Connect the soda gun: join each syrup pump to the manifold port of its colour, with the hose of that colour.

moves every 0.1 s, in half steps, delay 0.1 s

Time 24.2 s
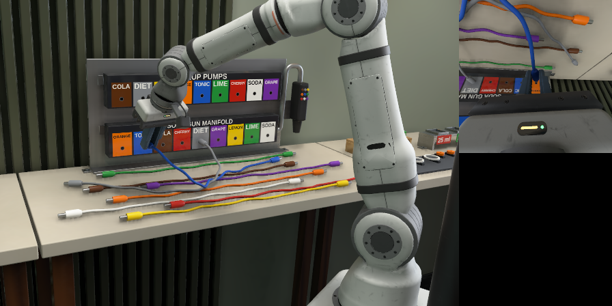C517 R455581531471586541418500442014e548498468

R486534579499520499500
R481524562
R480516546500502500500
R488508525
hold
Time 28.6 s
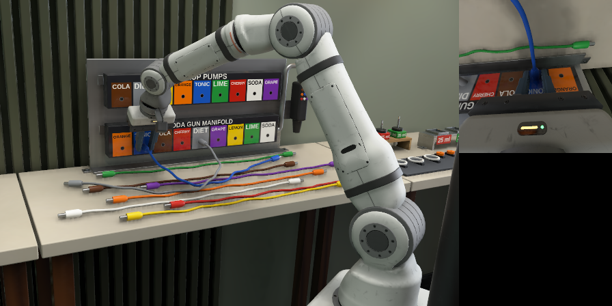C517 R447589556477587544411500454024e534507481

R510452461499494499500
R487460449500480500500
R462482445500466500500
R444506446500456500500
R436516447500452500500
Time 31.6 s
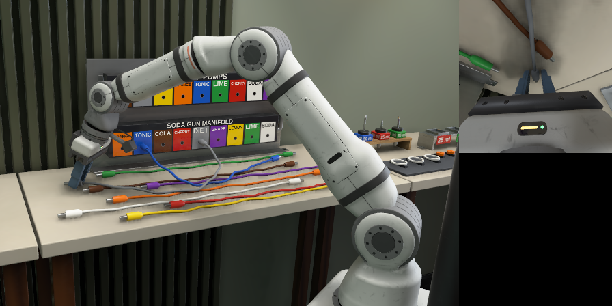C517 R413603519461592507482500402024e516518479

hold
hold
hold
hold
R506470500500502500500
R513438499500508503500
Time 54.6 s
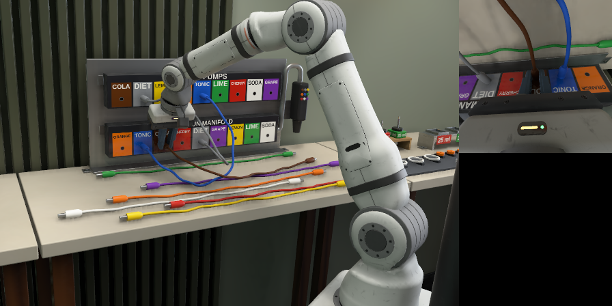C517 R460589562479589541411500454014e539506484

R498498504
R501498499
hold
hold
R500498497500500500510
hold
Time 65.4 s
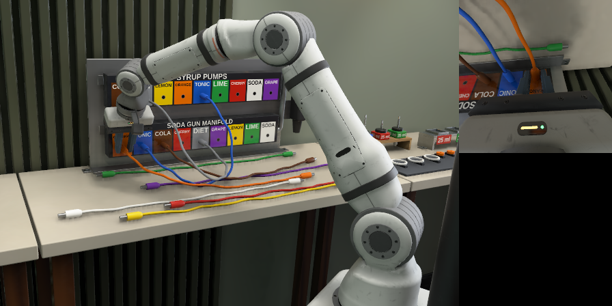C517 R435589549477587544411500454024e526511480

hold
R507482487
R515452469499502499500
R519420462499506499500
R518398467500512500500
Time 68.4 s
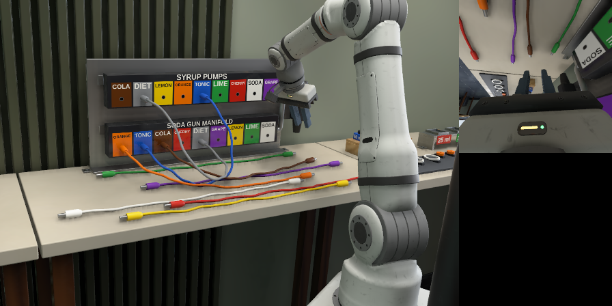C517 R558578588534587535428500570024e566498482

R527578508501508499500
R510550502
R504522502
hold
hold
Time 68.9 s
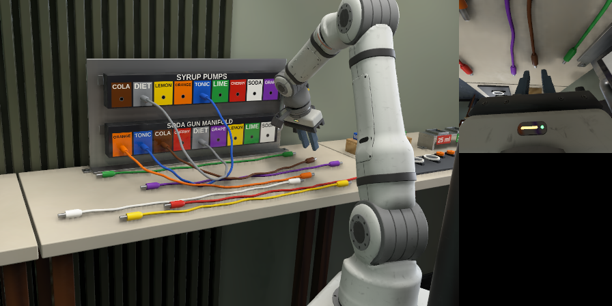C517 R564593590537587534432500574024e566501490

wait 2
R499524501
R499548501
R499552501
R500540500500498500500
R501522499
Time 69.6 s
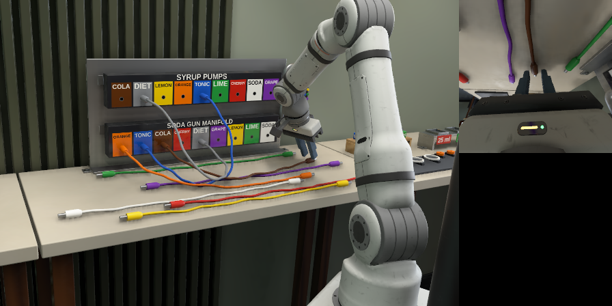C517 R564600590537587534432500574024e565502493

hold
hold
R500500500500500500476
hold
hold
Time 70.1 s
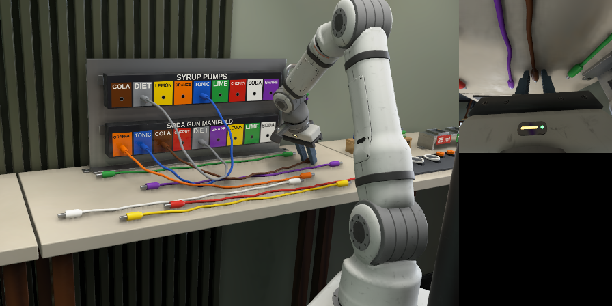C517 R564603590536586534432500573024e565503495

hold
hold
hold
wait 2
R490468493500498500500
R476436484500492500500
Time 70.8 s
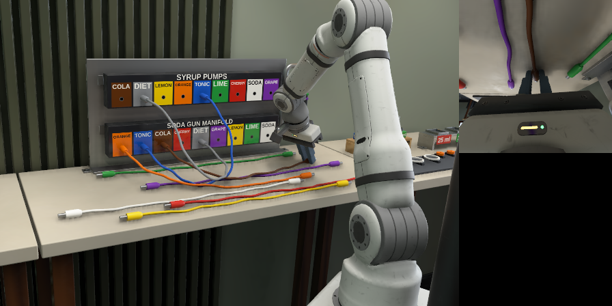C517 R564603590537587534432500573014e565503495

R450420467501482499500
R425424453503472497500
R411426441504468496500
R410426439504468496500
R408428441504468499500
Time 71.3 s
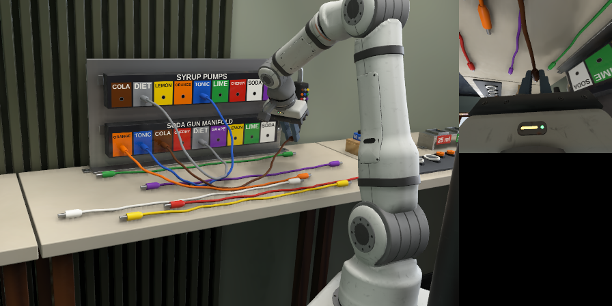C517 R544580577529584546416500554014e566495474

R407428439504466499500
R407428439504466499500
R405430441504466499500
R400438443501466499500
R393444445500464500500
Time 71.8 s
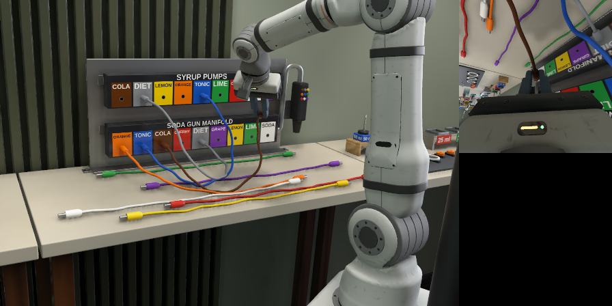C517 R521563562516582555404500528014e570493461

R385456449500464500500
R380464451499464501500
R373478455496464501500
R371490460496464501500
R368498462493464501500
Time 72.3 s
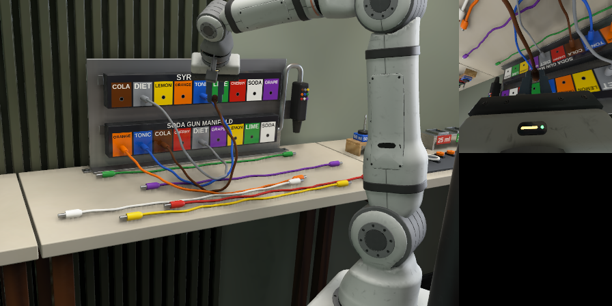C517 R486553547496583556400501491014e564494461

R367502467493466501500
R365506468492466500500
R368508468493466498500
R375508478494468500500
R386510493494472500500
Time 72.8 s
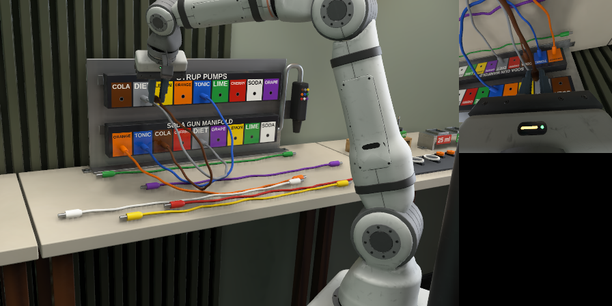C517 R454554538482586548407501464014e550498467

R419512519497484500500
R452512537499494501500
R481506529499498501500
hold
hold
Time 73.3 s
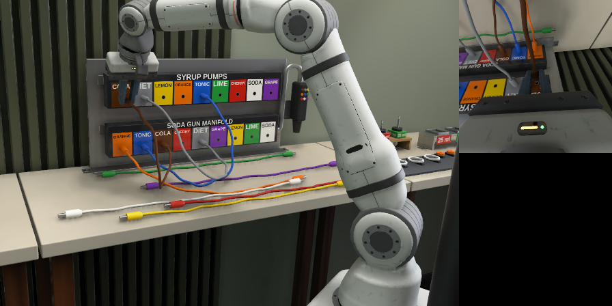C517 R439556542477587543411500454014e535504474

hold
hold
hold
R495502510
R492504518500498500500
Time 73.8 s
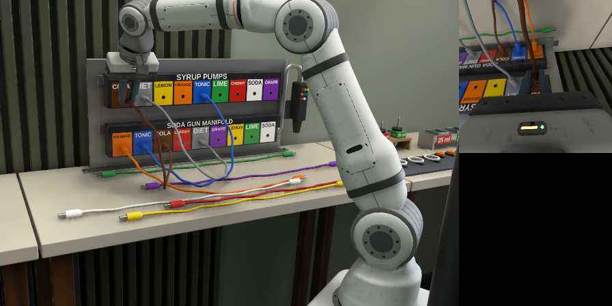C517 R439556543477587544411500454014e534505474

R490504521
R491500517
R490500518
R491500520
R488500522
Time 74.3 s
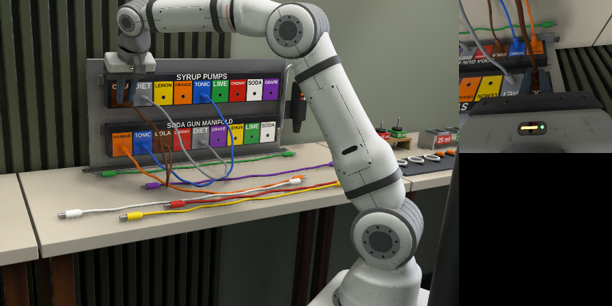C517 R436556547477587543411500453014e531507477

R487500527
R484500532
R482500536
R482500536
hold
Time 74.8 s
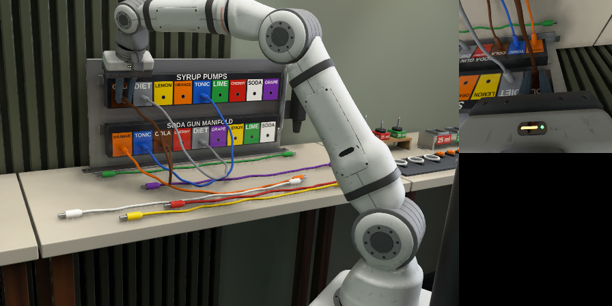C517 R435556549479589540411500454014e528510480

hold
R485500531
R490500521
R494500511
R497500503
R500500497
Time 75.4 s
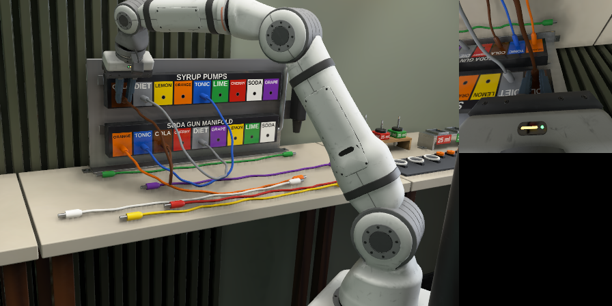C517 R435557549478588542411500454014e529509479

R502498496
hold
hold
R501498499
hold
hold
hold
R500498500
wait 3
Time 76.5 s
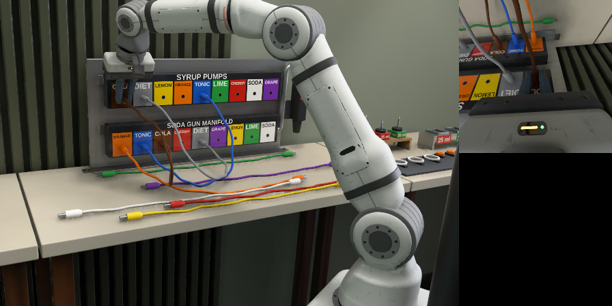C517 R435557549477587543412500453014e530508478

R501500499500500500510
hold
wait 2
R503492497
R512466483
R528446474500500500497
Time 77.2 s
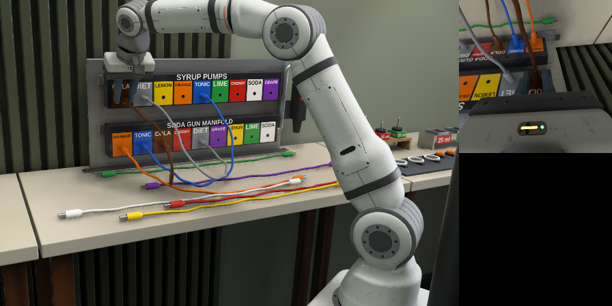C517 R436556549477587543412500453024e530508478

R565454488501500501500
R597478513504500502500
R618494529506500503500
R621504535504500502495
R622510539504502502500
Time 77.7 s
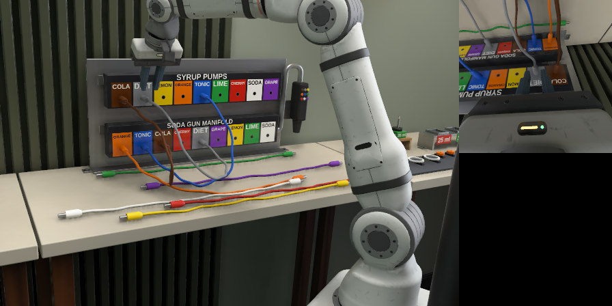C517 R455548549475585546412500453021e547499471

R621510537504500502500
R621510537504500502500
R621510537506500503495
R619516542506500503500
R616520544504502502500
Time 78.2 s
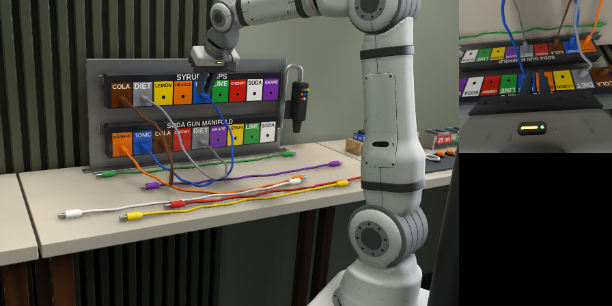C517 R488551560473583549412499453011e567494463

R613526550504502502500
R609532554507500502497
R604538558507500502500
R599546564504500502500
R590554569504500502500
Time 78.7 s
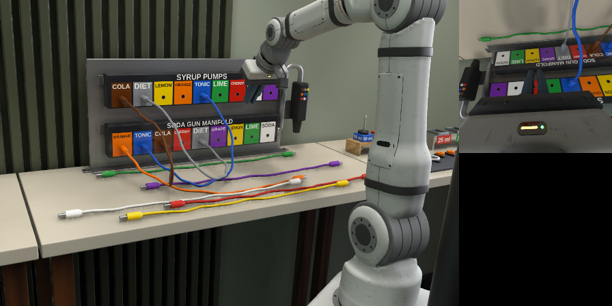C517 R518558574471579554412499453007e574493460

R583560573507500502493
R577566576507500502500
R574572576506500503500
R566578570504500502500
R556582560504502502500
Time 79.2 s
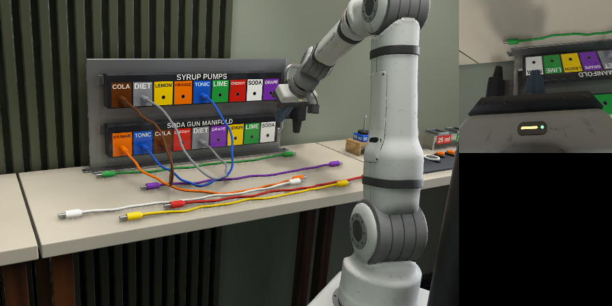C517 R542577596468575557412499453000e573496480

R536578538
R516566517503500500500
R504536504
hold
hold
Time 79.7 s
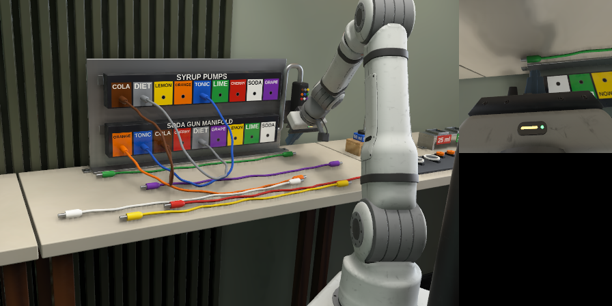C517 R549593603468574559412499453000e574500490

hold
hold
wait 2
R497498500
hold
hold
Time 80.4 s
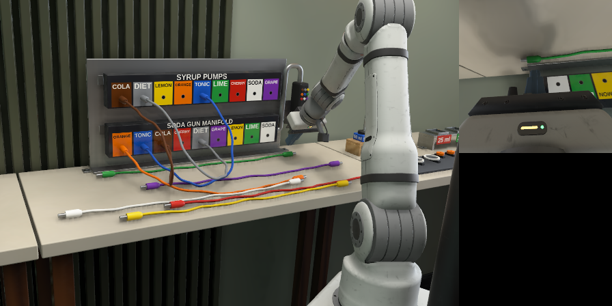C517 R549593603468574559412500453000e574500490

R499502501
R492518515
R486536529
R485546531
R491540517
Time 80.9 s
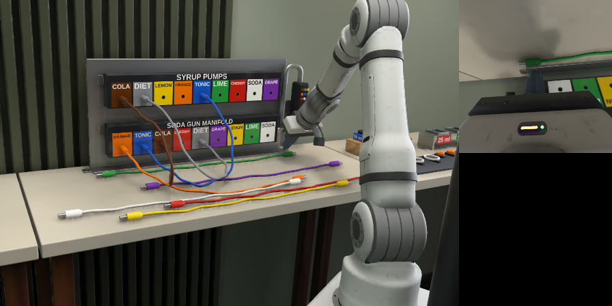C517 R547598607468574559412500453000e573502494

R507524487
R524508458
R533502439
R530494441500500500524
R519470462499506499500
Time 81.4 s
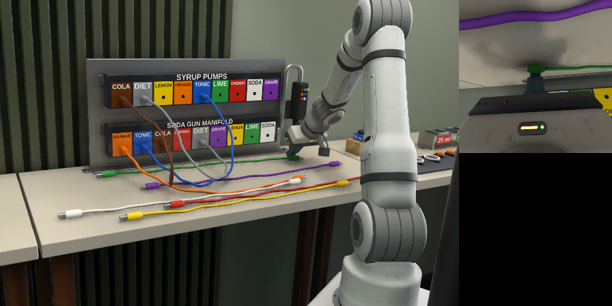C517 R551602599468574559412500453000e574501493

R509452486496514498500
R501462499496522498500
R501486499497526500500
R501498499497526500500
R501498499497526500500
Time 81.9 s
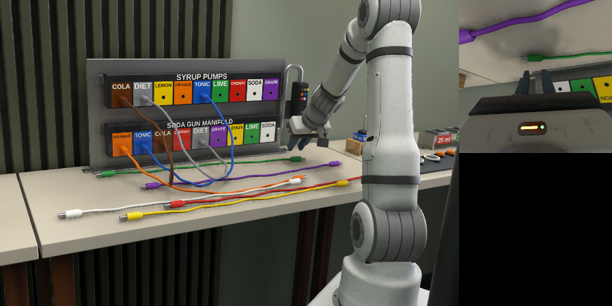C517 R553595595479576562405499469024e574498483

R501496499497526500500
R501498499496526501500
R501498499496524501500
R503500497497524500500
R503498497497530500500
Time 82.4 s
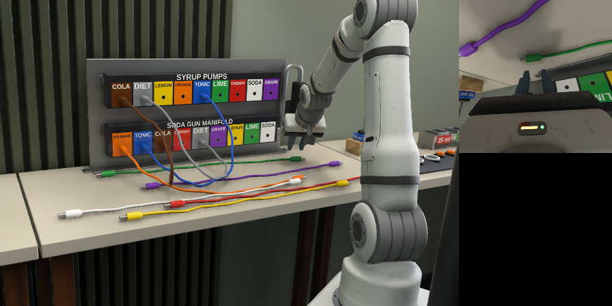C517 R553594595493578563400498491024e572497482

R503498497496540501500
R504496499494548503500
R506494497496552504500
R504496496496552504500
R503496494496554504500
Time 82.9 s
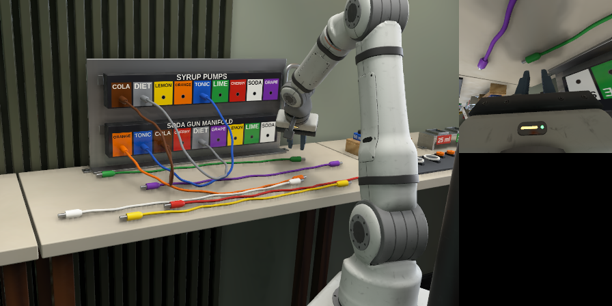C517 R554594594516580557405496531024e568498484

R503496494496554504500
R503496494496552504500
R503498494496552504500
R503498494497554506500
R502496496498554507500
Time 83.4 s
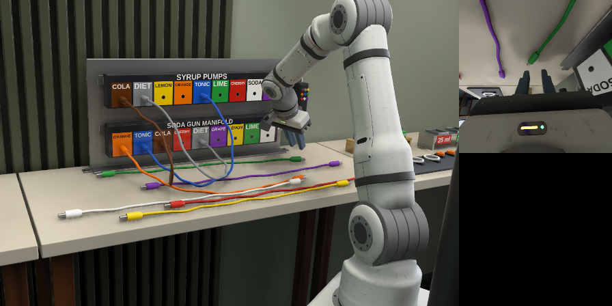C517 R555593593537584540432495573024e563501490

R502496496498552507500
R502498493498548504500
R502498496500538503500
R500498497500526503500
hold
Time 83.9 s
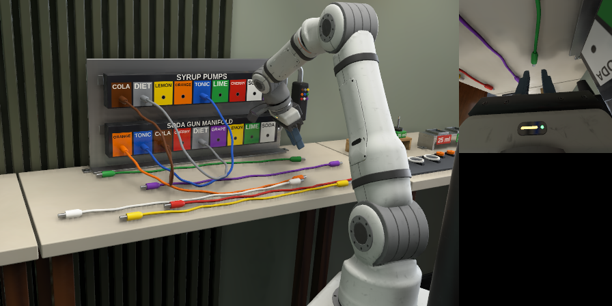C517 R555592591546586522469493595024e559505498

R501500499500504500500
hold
hold
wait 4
R501500501
hold
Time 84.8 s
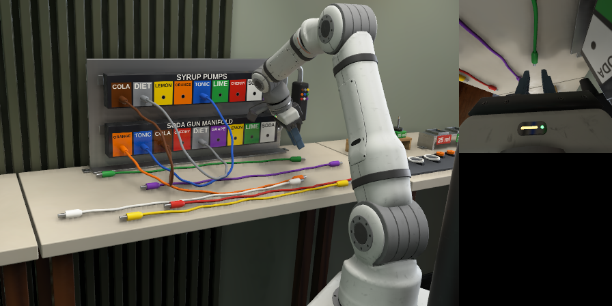C517 R555592591546586520472493596024e559506499

hold
hold
R496526501499494501500
R491550505499490501500
R493554504
R496542501
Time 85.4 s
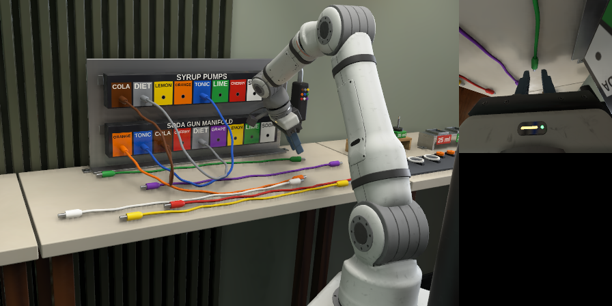C517 R555598592545587521469494595024e558507501

R500524500
hold
hold
R500500500500500500476
hold
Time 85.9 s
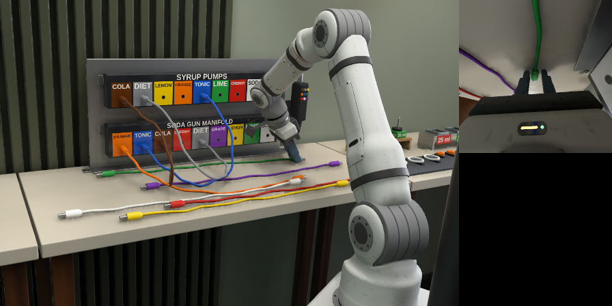C517 R554603592545587521468493595024e557509503

hold
hold
hold
hold
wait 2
R495470489500496500500
